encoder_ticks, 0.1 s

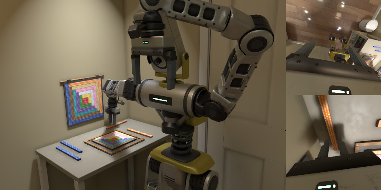R joints 109 106 107 33 -113 -64 40, -215 -730 39, 1 -9 -100, -8 99 -9, 30. L joints 159 32 -124 86 -36 105 -136, 358 184 511, 0 0 -100, 0 -100 0, 110. Torso joints 472. Base. Camera 851 624 628, -70 -68 -22, -69 72 -3
3285,3252,3263,2421,758,1318,2502,30,3862,2407,634,3025,1640,3246,495,110,472,0,0,2048

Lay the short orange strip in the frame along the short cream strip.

3288,3253,3264,2422,762,1329,2501,30,3863,2407,634,3025,1640,3246,496,110,472,0,0,2048
